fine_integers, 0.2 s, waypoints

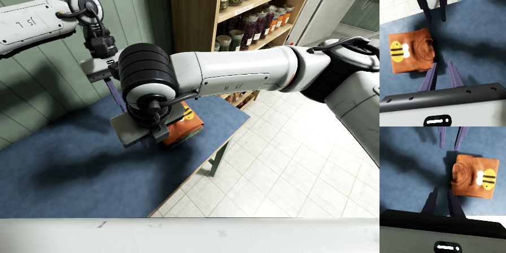R 352 106 127, 23 21 -95, 58 -81 -4, 29. L 468 189 127, -27 -16 -95, -59 81 3, 31. Base. Head 0 54. Camera 143 0 484, 58 0 -81, 0 -100 0
35223,10572,12675,-28346,-8997,-4305,2937,46841,18908,12694,8858,-26927,942,3063,0,0,0,-16,9497

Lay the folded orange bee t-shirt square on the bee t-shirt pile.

35172,10520,12716,-28383,-9018,-4291,2937,46787,18957,12683,8857,-26924,936,3063,-1,0,-4,-11,9495
